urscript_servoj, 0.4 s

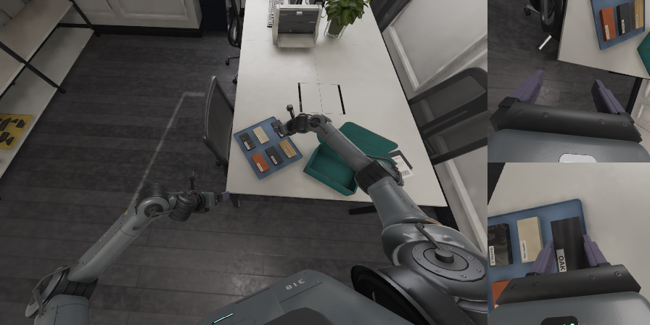R joints 30 41 -34 64 -38 -27 -122, 632 -398 69, 54 7 -84, 13 -99 0, 54. L joints 38 38 -61 120 -71 -37 -55, 371 47 174, 19 -41 -89, -39 -87 31, 94. Torso joints 497. Base. Camera 213 -20 854, 35 -13 -93, -35 -94 0
servoj([0.5229, 0.7105, -0.6001, 1.1207, -0.6676, -0.4638, -2.1240]) # right
rq_move(109) # right
servoj([0.6627, 0.6619, -1.0640, 2.0876, -1.2355, -0.6510, -0.9677]) # left
rq_move(0) # left
set_torso([0.497])
set_base([0.000, 0.000, 0.0000])

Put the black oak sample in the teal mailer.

servoj([0.2411, 0.9675, -0.4781, 1.5191, -0.6955, -0.4614, -1.9231]) # right
rq_move(136) # right
servoj([0.6627, 0.6617, -1.0645, 2.0882, -1.2358, -0.6525, -0.9667]) # left
set_base([0.000, 0.000, -0.0002])
